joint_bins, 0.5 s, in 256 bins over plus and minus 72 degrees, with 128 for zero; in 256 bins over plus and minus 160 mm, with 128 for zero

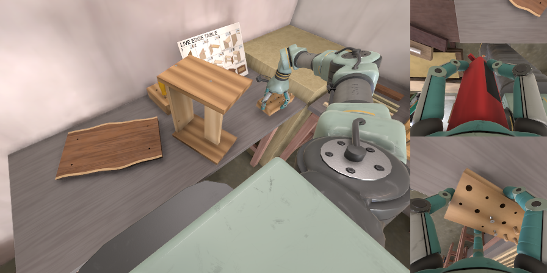R joints 72 74 -96 54 -103 80 -135, 397 -684 940, 0 0 -100, 1 -100 0, 94, tips 0 -52 146, 49 27 146, -51 28 147. L joints 143 52 -108 108 -102 131 -53, 377 286 1362, 2 1 -100, 51 -86 0, 39, tips 0 24 145, 19 -17 146, -31 -10 146. Torso joints 498. Base. Head -36 54. Camera 85 -46 1523, 47 -35 -81, -59 -81 0

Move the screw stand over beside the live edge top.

153 130 128 134 107 157 125 143 128 128 128 128 128 128 128 128 128 128 128 128 128 128 128 128 43 128 128 128 128 128 128 128 128 128 128 128 128 128 128 128
